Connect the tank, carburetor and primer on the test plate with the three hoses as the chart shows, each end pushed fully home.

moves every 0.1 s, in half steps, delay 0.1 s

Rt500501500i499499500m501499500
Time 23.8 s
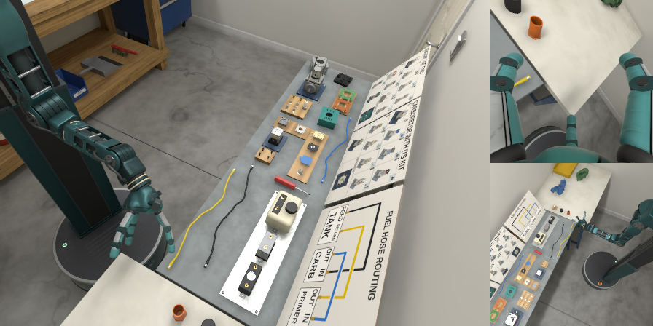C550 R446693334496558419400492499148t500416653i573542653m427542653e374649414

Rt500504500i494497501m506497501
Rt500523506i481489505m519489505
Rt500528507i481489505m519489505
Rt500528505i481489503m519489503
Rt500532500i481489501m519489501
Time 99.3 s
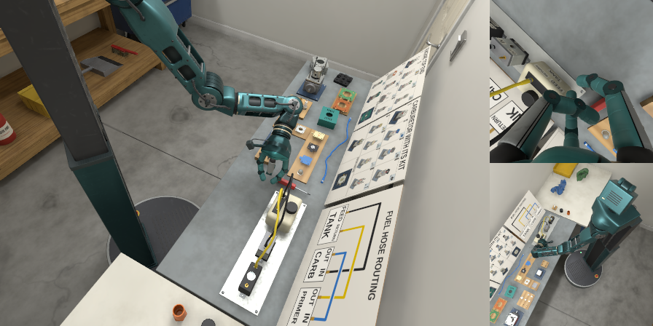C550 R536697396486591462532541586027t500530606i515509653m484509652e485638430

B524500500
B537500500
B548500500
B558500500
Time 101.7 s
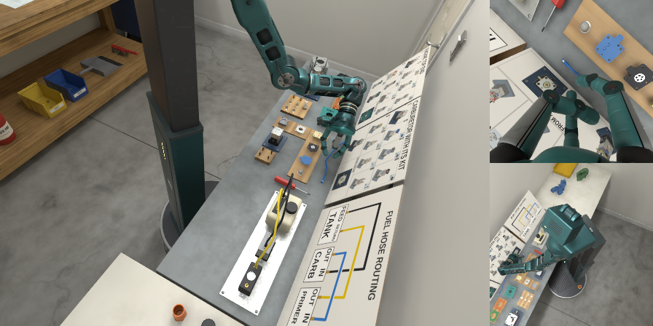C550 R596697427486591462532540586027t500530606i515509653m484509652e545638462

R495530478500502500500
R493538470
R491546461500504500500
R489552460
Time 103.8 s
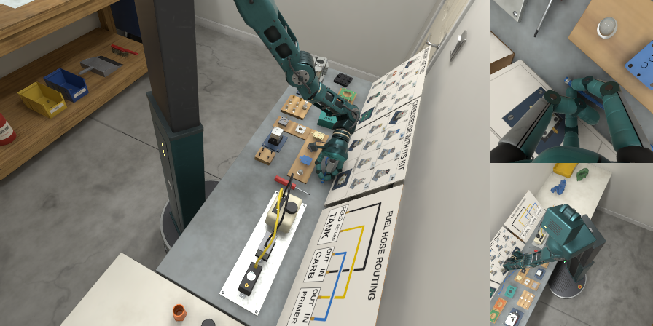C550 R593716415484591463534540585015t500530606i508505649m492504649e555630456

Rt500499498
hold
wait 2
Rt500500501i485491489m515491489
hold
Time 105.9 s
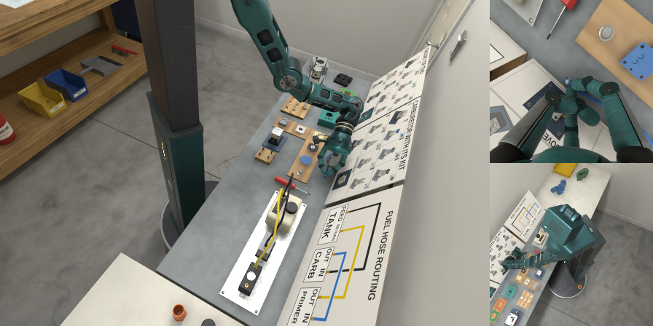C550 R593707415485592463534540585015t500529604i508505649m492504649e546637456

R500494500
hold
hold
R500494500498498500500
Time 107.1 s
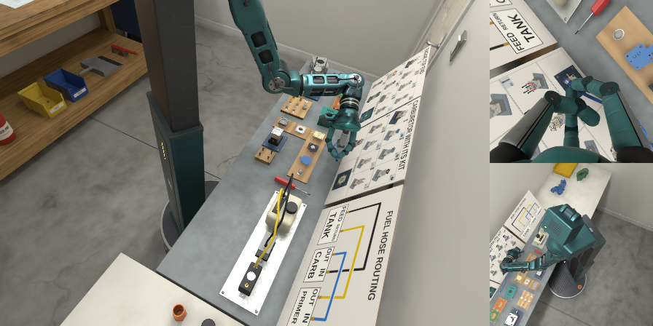C550 R596683417494585448524552582015t500529604i508505649m492504649e538641460

R519396517479488495500
R517396516477490495500
R517396516475490494500
R516396518475492494500
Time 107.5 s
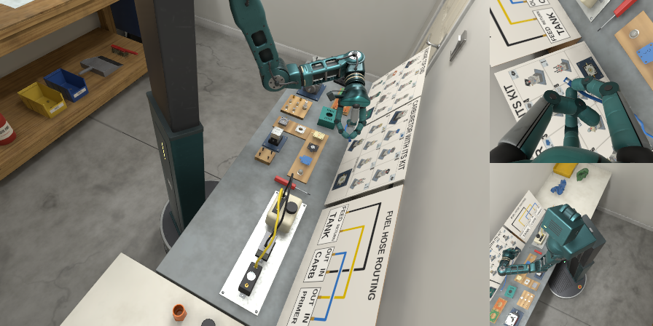C550 R600662420502576435520563575015t500530604i508505649m492504649e537641463

R514396518475496494500
R512396519475500492500
R508396518473502492500
R504396517476506490500
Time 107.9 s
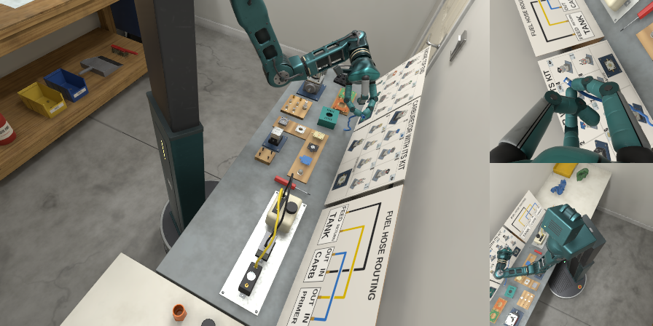C550 R603640424508564423522574564015t500529604i508505649m492504649e541640467

R501396515478508491500
R495400511482512490500
R491408510484512490500
R490420508490512491500
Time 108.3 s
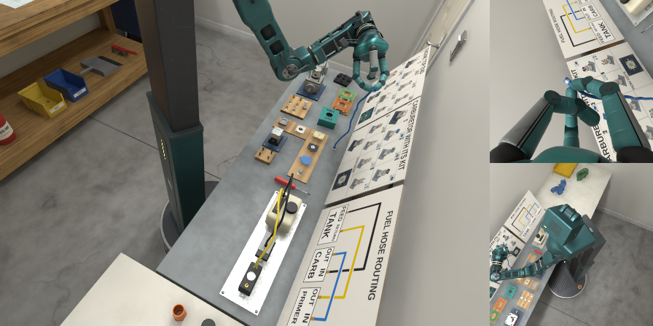C550 R602619426507552415531580551015t500530604i508505649m492504649e547636470

R488430506493510494500
R487444503
R487458501498502500500
R489472502
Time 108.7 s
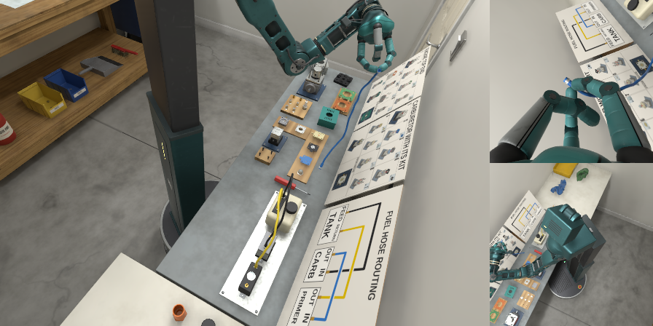C550 R600606427504548412536581546015t500529604i508505649m492504649e552632473

R494482501
hold
R498498500
hold
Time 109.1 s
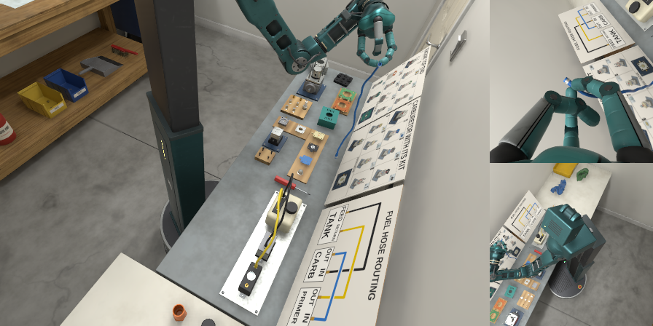C550 R599602427503548412536581546015t500529604i508505649m492504649e553631473

R500500500
hold
hold
hold
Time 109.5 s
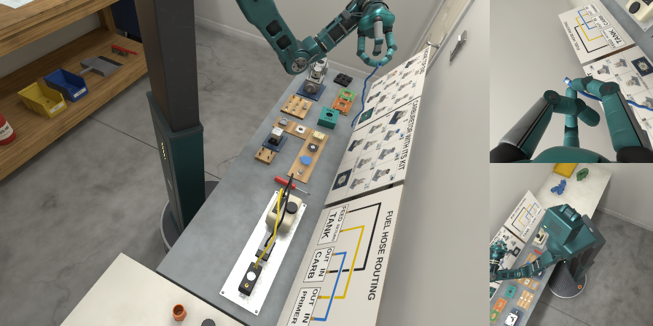C550 R599602427503548412536581546015t500530604i508505649m492504649e553631473

hold
hold
hold
hold
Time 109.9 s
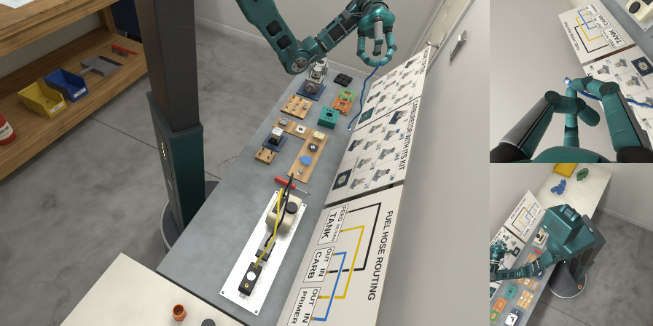C550 R599602427503548412536581546015t500529604i508505649m492504649e553631473

hold
hold
hold
hold
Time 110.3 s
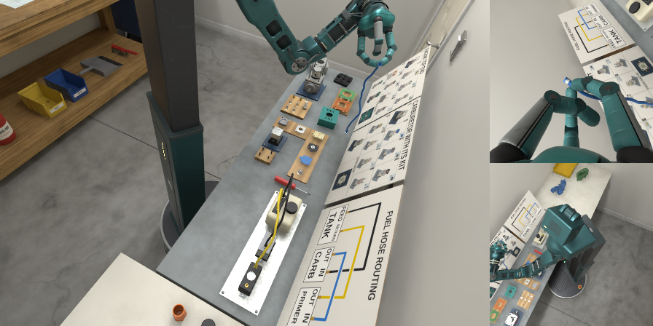C550 R599602427503548412536581546015t500530604i508505649m492504649e553631473

hold
hold
hold
hold
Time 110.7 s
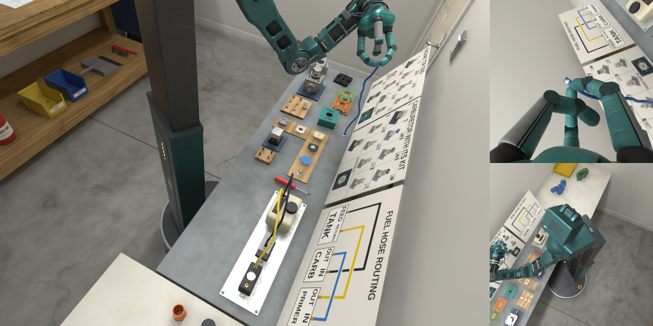C550 R599602427503548412536581546015t500529604i508505649m492504649e553631473

hold
hold
hold
hold
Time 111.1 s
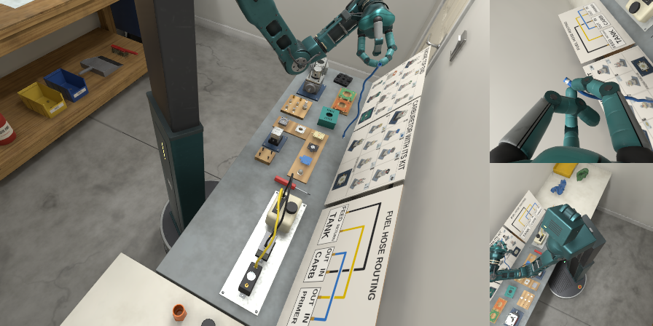C550 R599602427503548412536581546015t500529604i508505649m492504649e553631473

hold
hold
hold
hold
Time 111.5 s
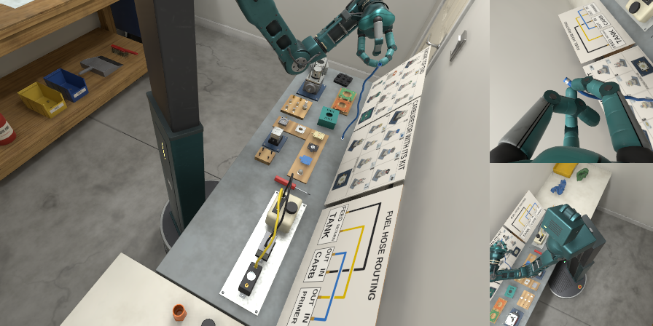C550 R599602427503548412536581546015t500530604i508505649m492504649e553631473

hold
hold
hold
hold
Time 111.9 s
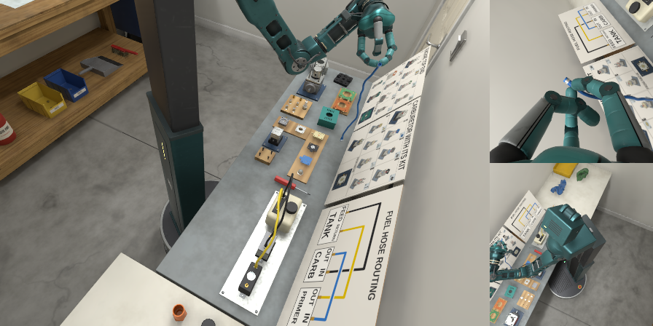C550 R599602427503548412536581546015t500529604i508505649m492504649e553631473

hold
hold
hold
hold
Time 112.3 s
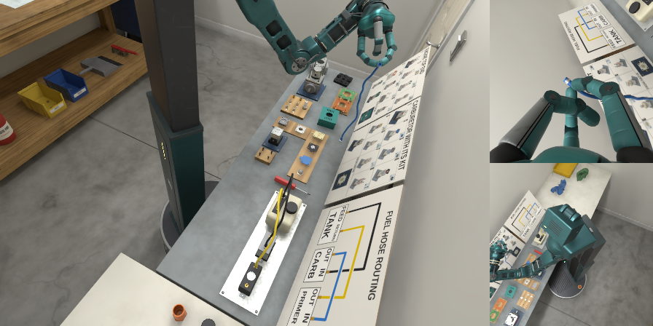C550 R599602427503548412536581546015t500530604i508505649m492504649e553631473

hold
hold
hold
hold
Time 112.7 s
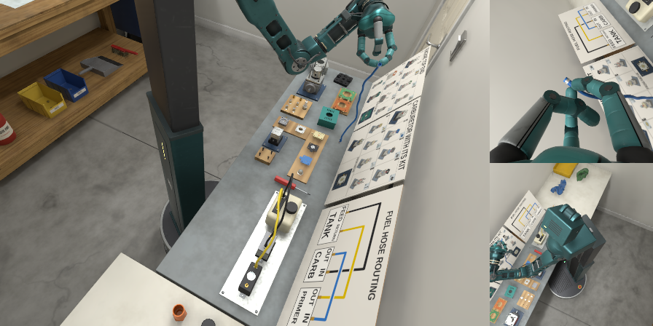C550 R599602427503548412536581546015t500529604i508505649m492504649e553631473

B496500500
B486500500
B473500500
B460500500
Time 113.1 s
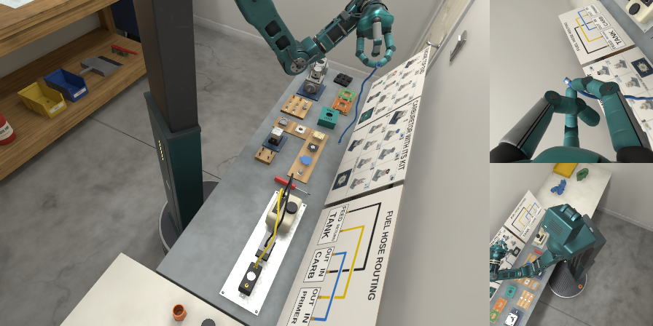C550 R597603426503547412536582545015t500530604i508505649m492504649e551631472

B449500500
R489496495500500498500 B440500500
B435500500
R498500500 B432500499
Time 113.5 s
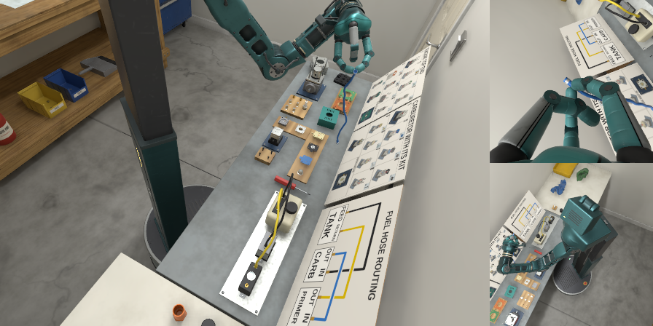C550 R577602416503548412537581545015t500530604i508505649m492504649e534631463

B432500499
B434500500
B440500500
B449500500
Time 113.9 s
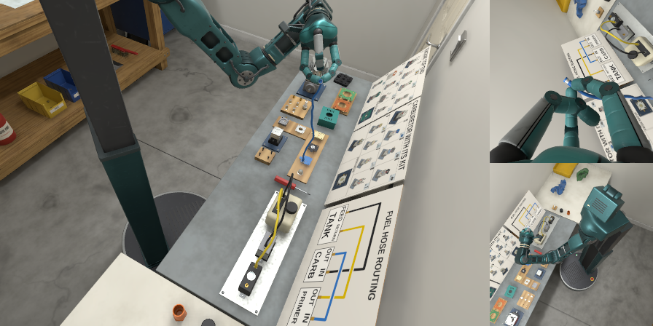C550 R552602403503548412537581545015t500529604i508505649m492504649e510631451

B459500500
B471500500
B485500500
hold
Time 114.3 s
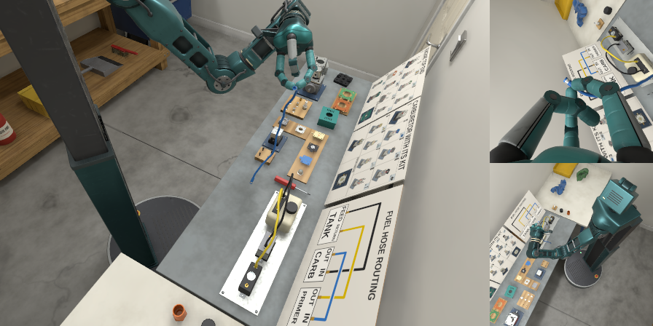C550 R538602396504548412537581546015t500530604i508505649m492504649e494631442

hold
hold
hold
hold
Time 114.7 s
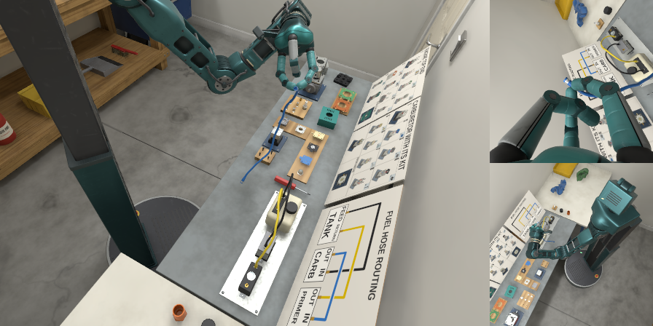C550 R539603396503547412536581545015t500529604i508505649m492504649e493631442

hold
hold
hold
hold
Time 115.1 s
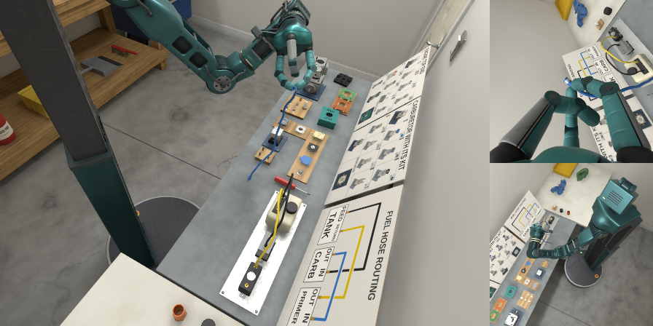C550 R538602396503548412537581545015t500529604i508505649m492504649e493631442

hold
hold
hold
R492500498
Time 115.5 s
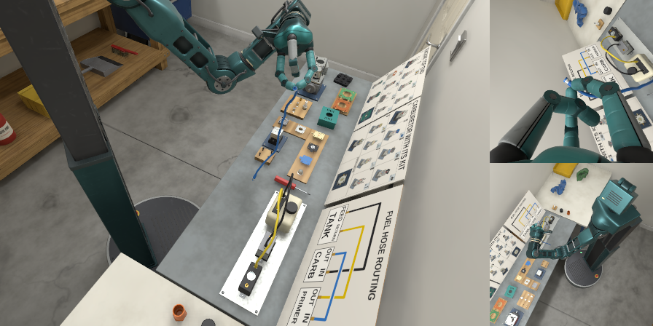C550 R539602396503548412537581545015t500530604i508505649m492504649e493631442

R484502496
R471508491
R459514484
R445522473501498502500
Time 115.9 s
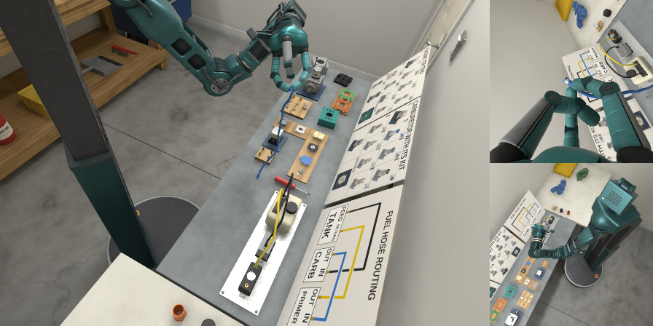C550 R535603395504548412536581545015t500529604i508505649m492504649e491633441

R435532462505496503500
R431542453512490509500
R433550445520486511500
R436556438534482512500
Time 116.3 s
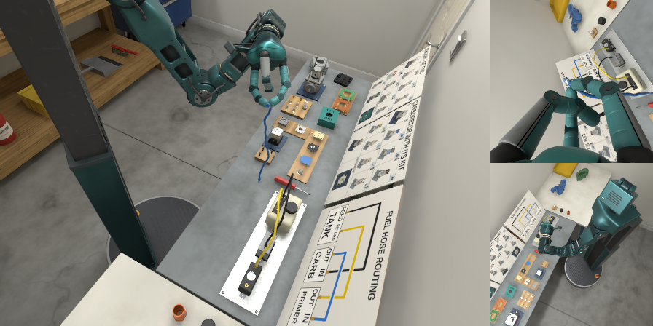C550 R522611387506553415531580552015t500530604i508505649m492504649e480640437

R441560435550484507500
R448562434560488500500
R452564431564494490500
R457568430562500482500
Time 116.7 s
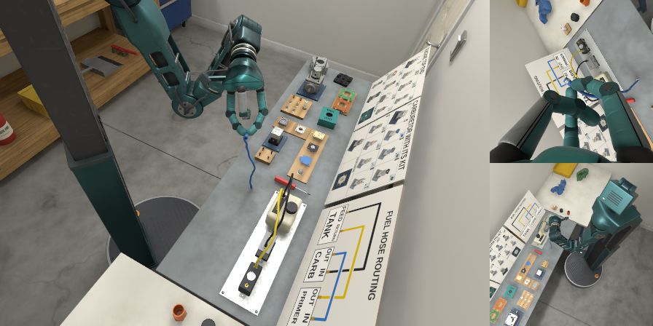C550 R510624374512579440522557579015t500529604i508505649m492504649e472644427

R461568429559506477500
R465572430552512469500
R467574431547516464500
R470578434550522462500
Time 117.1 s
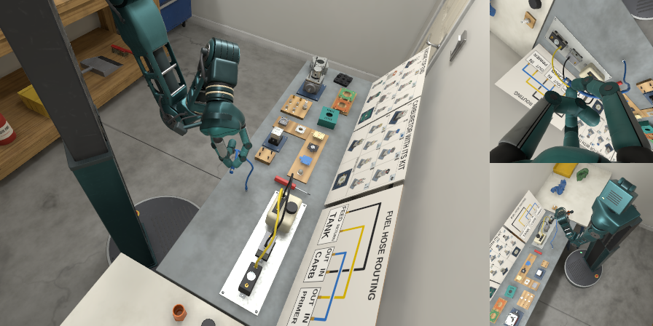C550 R503639361526593474533516593015t500529604i508505649m492504649e467644413

R477576431552528463500
R483578430552534463500
R488582429549536464500
R494582431545538463500
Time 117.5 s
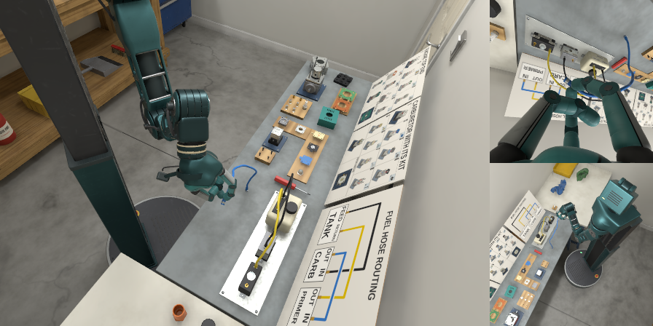C550 R499655347548588500549473583015t500530604i508505649m492504649e457645405

R498584430540540462500
R505584433534542461500
R513584435532544460500
R523584438531546462500
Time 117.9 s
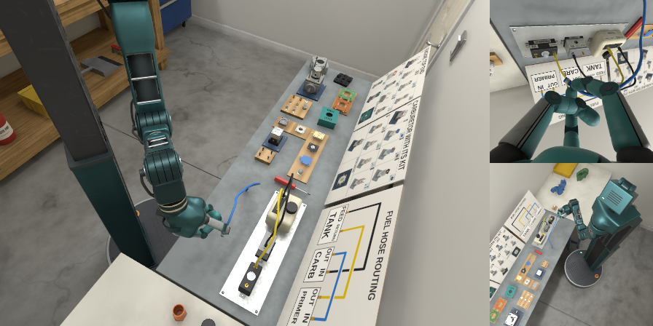C550 R499671334571570507556438555015t500529604i508505649m492504649e451644399

R531582439529548462500
R537580447527550463500
R541574454525550465500
R543564465522546468500
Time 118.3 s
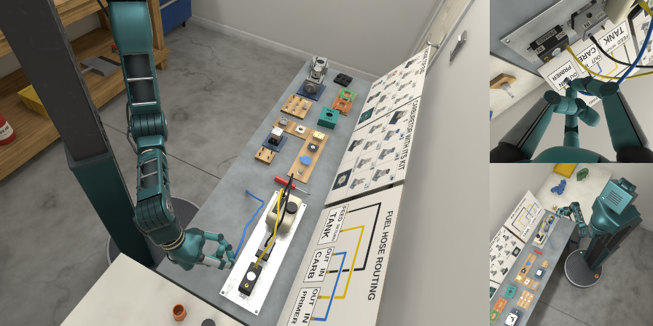C550 R506687322587548493548415521015t500530604i508505649m492504649e449642394

R541554475519540472500
R535542483513530480500
R529536488509520488500
R522524493503510495500
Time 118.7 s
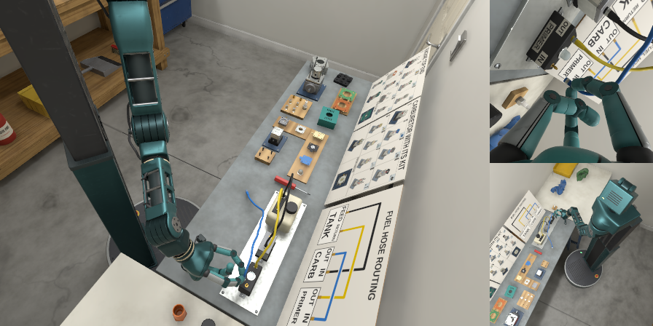C550 R513696316591534475535406500015t500529604i508505649m492504649e451641391

R515516497
hold
R502502500500500500500
hold
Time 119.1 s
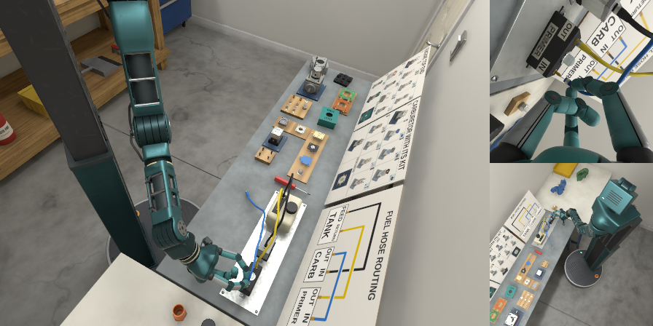C550 R516699315591532473533406498015t500529604i508505649m492504649e452639390

hold
hold
hold
hold
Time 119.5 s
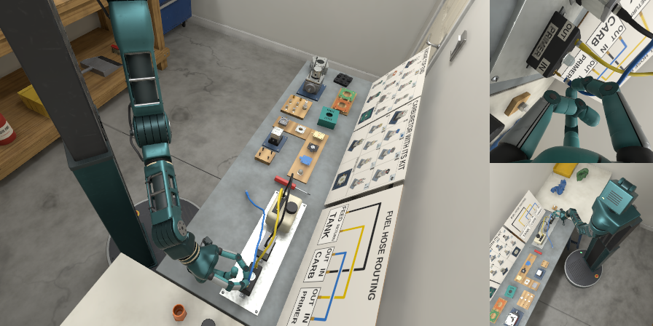C550 R516699315591532473533406498015t500530604i508505649m492504649e453639389

hold
hold
hold
hold
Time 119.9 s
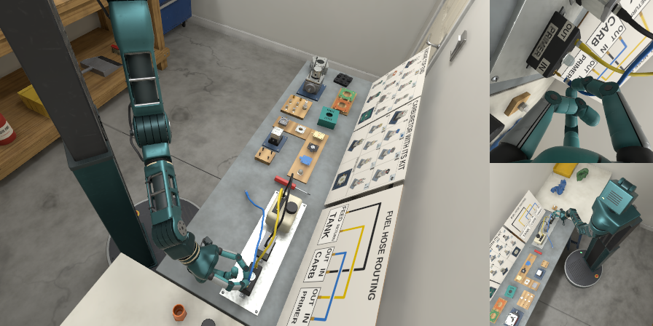C550 R516699315591532473533406498015t500529604i508505649m492504649e453639389

hold
hold
hold
hold
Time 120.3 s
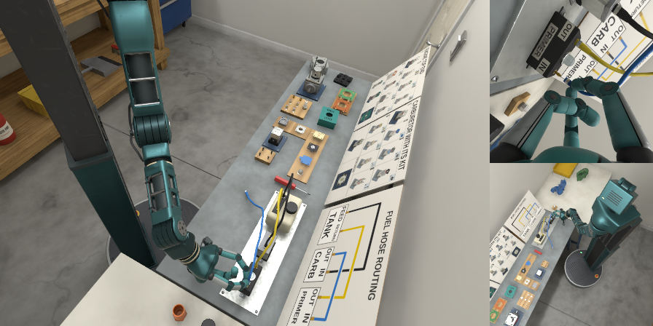C550 R516699315591532473533406498015t500530604i508505649m492504649e453639389

hold
hold
hold
hold
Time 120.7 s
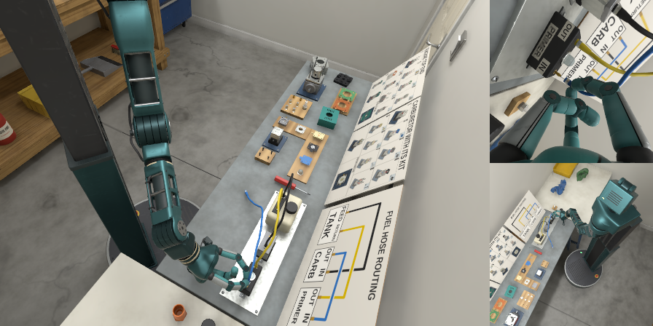C550 R516699315591532473533406498015t500529604i508505649m492504649e453639389

hold
R500502500500500498500
R498506500
R498510500503502497500
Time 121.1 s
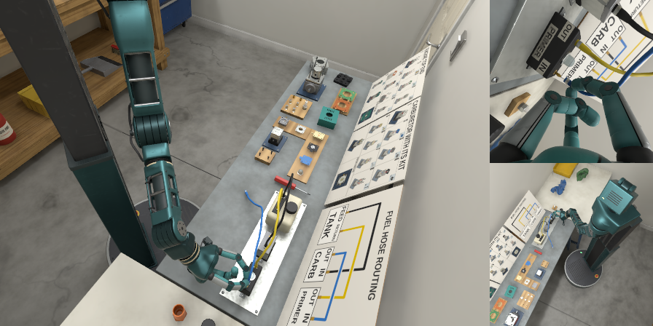C550 R516700315591532473532405498015t500529604i508505649m492504649e453639389

R498512500
R498514500
R498514501500500498500
R500512500
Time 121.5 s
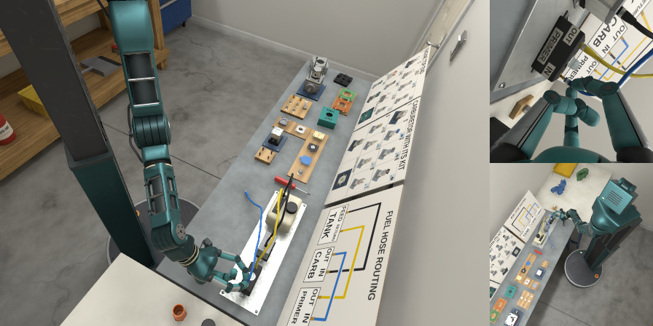C550 R515702315591530473531405496015t500530604i508505649m492504649e453638388

R500510502
hold
hold
hold
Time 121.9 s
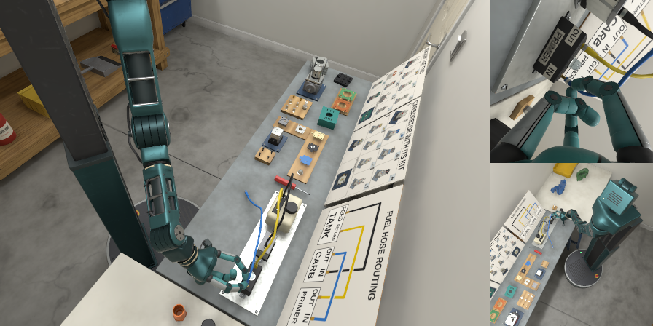C550 R515702315592529473529404497015t500529604i508505649m492504649e453638386

hold
R501508502
R501510502
R500512502
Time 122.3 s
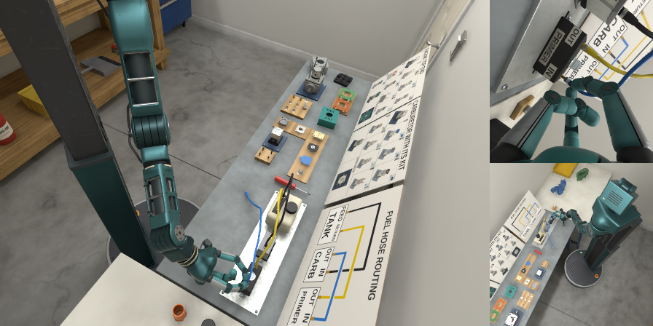C550 R515703315592529473530405496015t500530604i508505649m492504649e453638386

R500514500
R500518502
R501522504
R501526504
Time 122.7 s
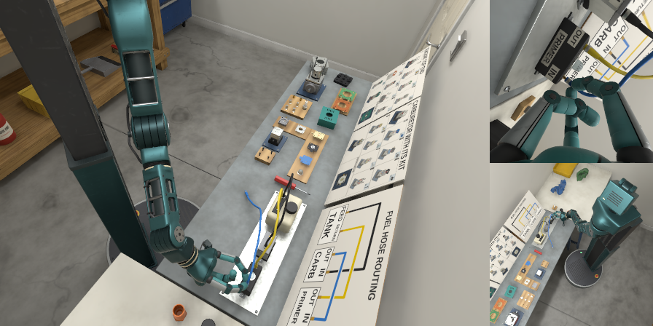C550 R515703315592529473529404497015t500529604i508505649m492504649e453637385

R501530504
R501532502
R501530504t500499499
Rt500499500
